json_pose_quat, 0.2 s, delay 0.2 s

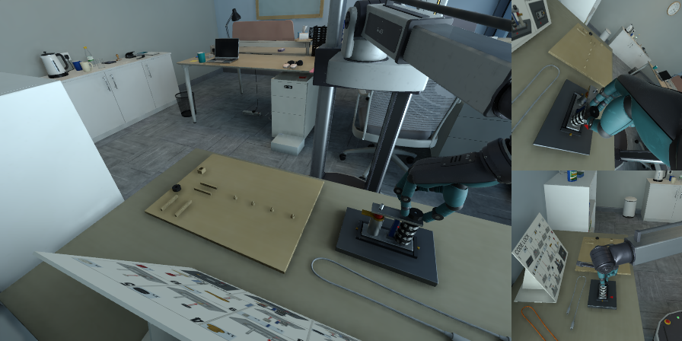R 721 196 111, -3 -3 -100, -22 -97 4, 18, tips 13 30 122, 23 63 123, 6 63 123, -8 29 65, -16 31 57. Base. Camera 1119 88 443, -70 -40 -59, -46 89 -6
{"arm": {"position": [0.721, 0.196, 0.111], "rotation": [0.018, 0.994, -0.110, -0.015], "gripper": 0.018, "thumb": [0.013, 0.030, 0.122], "index": [0.023, 0.063, 0.123], "middle": [0.006, 0.063, 0.123], "ring": [-0.008, 0.029, 0.065], "little": [-0.016, 0.031, 0.057]}, "base": [0.000, 0.000, 0.000]}

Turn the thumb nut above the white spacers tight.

{"arm": {"position": [0.723, 0.196, 0.112], "rotation": [0.019, 0.982, -0.188, -0.020], "gripper": 0.022, "thumb": [0.014, 0.028, 0.122], "index": [0.024, 0.066, 0.123], "middle": [0.006, 0.065, 0.123], "ring": [-0.008, 0.029, 0.066]}}
